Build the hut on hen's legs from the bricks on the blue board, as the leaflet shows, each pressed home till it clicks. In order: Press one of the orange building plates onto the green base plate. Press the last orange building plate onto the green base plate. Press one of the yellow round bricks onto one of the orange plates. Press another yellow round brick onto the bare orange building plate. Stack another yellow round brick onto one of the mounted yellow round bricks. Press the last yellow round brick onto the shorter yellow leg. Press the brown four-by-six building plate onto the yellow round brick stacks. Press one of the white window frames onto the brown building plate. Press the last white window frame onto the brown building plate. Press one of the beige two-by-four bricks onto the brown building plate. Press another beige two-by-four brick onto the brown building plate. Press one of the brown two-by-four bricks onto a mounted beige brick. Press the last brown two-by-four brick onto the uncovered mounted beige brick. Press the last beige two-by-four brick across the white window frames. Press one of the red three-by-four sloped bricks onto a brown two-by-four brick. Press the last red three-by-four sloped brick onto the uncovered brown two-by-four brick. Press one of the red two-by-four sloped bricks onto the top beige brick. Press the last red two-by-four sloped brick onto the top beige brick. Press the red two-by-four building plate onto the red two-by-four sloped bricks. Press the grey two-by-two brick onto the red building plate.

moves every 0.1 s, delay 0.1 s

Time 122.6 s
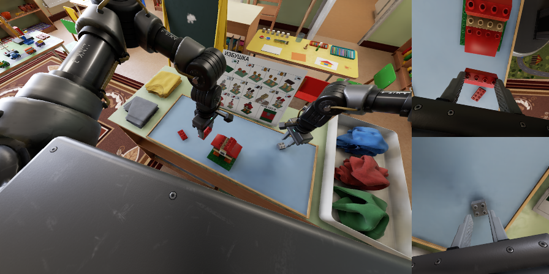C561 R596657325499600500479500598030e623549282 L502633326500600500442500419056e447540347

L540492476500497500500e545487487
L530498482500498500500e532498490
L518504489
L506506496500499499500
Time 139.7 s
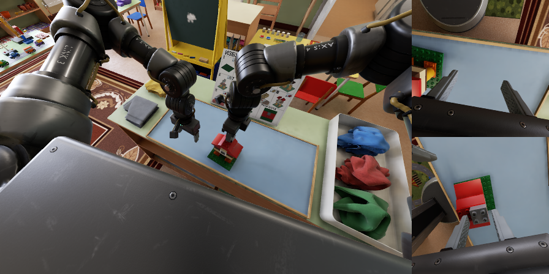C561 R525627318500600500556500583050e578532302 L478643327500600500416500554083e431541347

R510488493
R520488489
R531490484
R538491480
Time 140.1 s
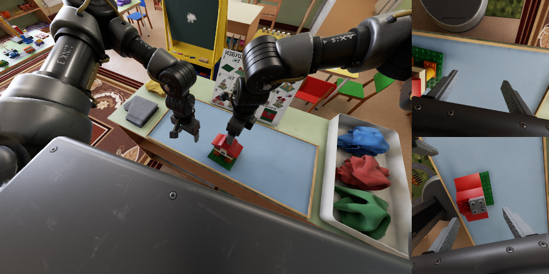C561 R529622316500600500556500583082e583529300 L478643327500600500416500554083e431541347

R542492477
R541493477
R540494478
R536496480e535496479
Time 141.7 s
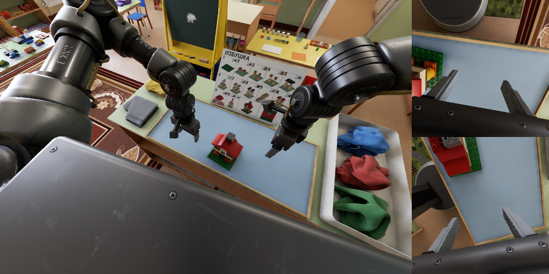C561 R558617302500600500556500583082e612523285 L478643327500600500416500554083e431541347

hold
hold
hold
hold
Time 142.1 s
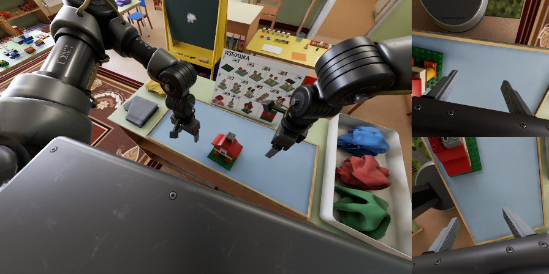C561 R558617302500600500556500583082e612523285 L478643327500600500416500554083e431541347

done
